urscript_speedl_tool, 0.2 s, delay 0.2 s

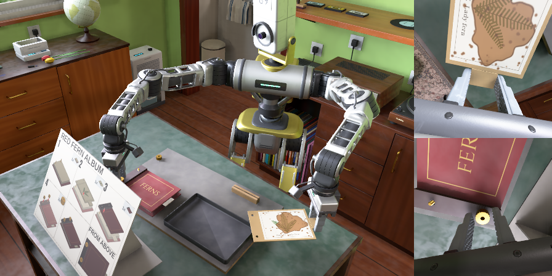R -285 815 969, 0 100 0, -18 0 -98, 30. L 314 792 757, 0 100 0, -6 0 100, 39. Base. Camera 1718, 0 56 83, 100 -1 0

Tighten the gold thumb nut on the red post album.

speedl(in_tool([-0.002, -0.001, 0.000, 0.00, 0.00, -2.16]), a=5) # right
rq_move(185) # right
speedl(in_tool([0.000, 0.000, 0.000, 0.00, 0.00, 0.00]), a=5) # left
rq_move(184) # left
set_base([0.000, 0.000, 0.00])
